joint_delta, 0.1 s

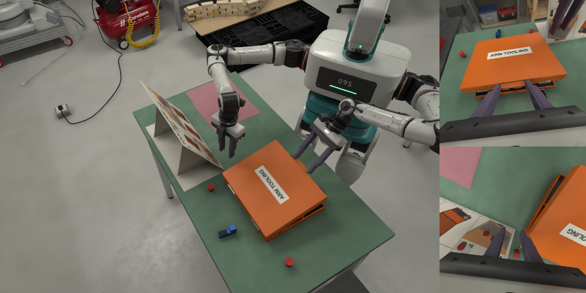R joints 95 57 -88 101 -90 95 -124, 477 -307 102, 6 -4 -100, 20 98 -3, 41. L joints 108 20 -104 135 57 -72 95, 389 -21 113, 54 -30 -79, -48 -88 0, 70. Torso joints 292. Base. Camera 1128 135 1087, -51 -37 -77, -53 84 -5

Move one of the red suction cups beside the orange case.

R504400497419464500611500 L502499503499506497501492 B500500500
